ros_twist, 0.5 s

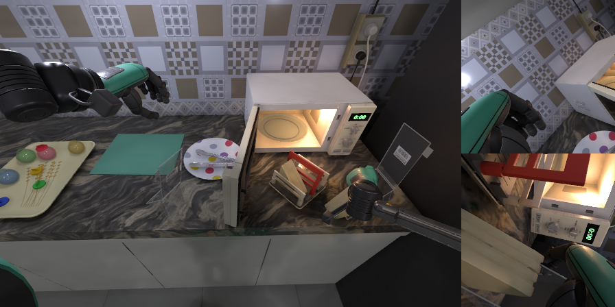R 496 -361 114, 20 -81 -55, 97 24 0, 69, tips 15 6 124, 24 90 125, 6 90 125, -10 42 56, -22 41 51. L 441 228 383, 48 -14 -87, -84 22 -50, 26, tips 15 -27 124, 21 -67 126, 4 -67 125, -12 -68 122, -28 -70 109. Base. Head 8 43. Camera 84 12 598, 72 11 -68, 15 -99 0

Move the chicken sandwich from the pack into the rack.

right_twist: {linear: {x: 0.012, y: -0.047, z: -0.046}, angular: {x: 0.47, y: 0.11, z: 0.00}}
right_gripper: {position: 0.054}
right_thumb: {thumb_x: 0.000, thumb_y: 0.000, thumb_z: 0.000}
right_index: {index_x: 0.000, index_y: 0.000, index_z: 0.000}
right_middle: {middle_x: 0.000, middle_y: 0.000, middle_z: 0.000}
right_ring: {ring_x: 0.000, ring_y: 0.000, ring_z: 0.000}
right_little: {little_x: 0.000, little_y: 0.000, little_z: 0.000}
left_twist: {linear: {x: 0.000, y: 0.000, z: 0.000}, angular: {x: 0.00, y: 0.00, z: 0.00}}
left_gripper: {position: 0.026}
left_thumb: {thumb_x: 0.000, thumb_y: 0.000, thumb_z: 0.000}
left_index: {index_x: 0.000, index_y: 0.000, index_z: 0.000}
left_middle: {middle_x: 0.000, middle_y: 0.000, middle_z: 0.000}
left_ring: {ring_x: 0.000, ring_y: 0.000, ring_z: 0.000}
left_little: {little_x: 0.000, little_y: 0.000, little_z: 0.000}
cmd_vel: {linear: {x: 0.000, y: 0.000}, angular: {z: 0.000}}
head: {pan: 0.00, tilt: 0.00}
